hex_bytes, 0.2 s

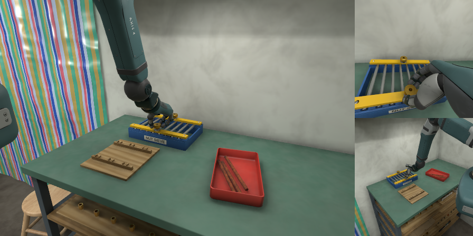R -75 317 763, -26 87 41, 86 2 50, 26, tips 16 25 124, 25 65 126, 6 66 125. Base. Camera 393, 0 36 93, 100 0 0

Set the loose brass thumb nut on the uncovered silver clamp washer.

81880680582076D7647B98017487F38118F27EA7F88C87F8800800800
